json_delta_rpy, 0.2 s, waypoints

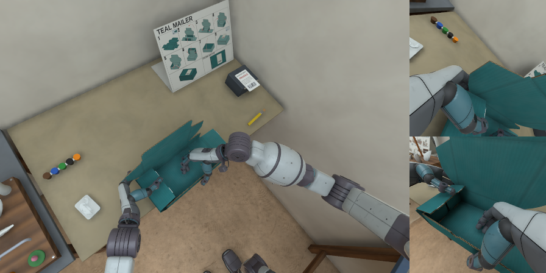R 569 -59 37, -29 38 -88, 94 27 -20, 70, tips 21 12 154, 30 103 154, 6 102 154. L 663 93 91, 17 -93 -31, -86 -30 42, 68, tips 20 -14 153, 30 -102 155, 6 -103 155. Base. Camera 456 173 950, 22 -37 -90, -62 -76 16

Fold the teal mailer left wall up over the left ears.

{"right": {"position": {"x": -1.1, "y": -0.5, "z": -16.4}, "rotation": {"roll": -0.3, "pitch": 2.5, "yaw": -0.1}, "grip": 0.69, "thumb": {"thumb_x": 1.0, "thumb_y": 0.9, "thumb_z": -1.0}, "index": {"index_x": -0.1, "index_y": -0.4, "index_z": 0.0}, "middle": {"middle_x": -4.0, "middle_y": 25.4, "middle_z": 2.0}}, "left": {"position": {"x": 0.8, "y": 0.0, "z": -3.0}, "rotation": {"roll": 0.0, "pitch": 0.5, "yaw": -0.5}, "grip": 0.58, "thumb": {"thumb_x": 0.0, "thumb_y": 2.0, "thumb_z": 1.0}, "index": {"index_x": 0.0, "index_y": -3.0, "index_z": 0.0}, "middle": {"middle_x": 0.0, "middle_y": 1.0, "middle_z": 0.0}}, "base": {"forward": 0.0, "left": 0.2, "turn_left": 0.0}}
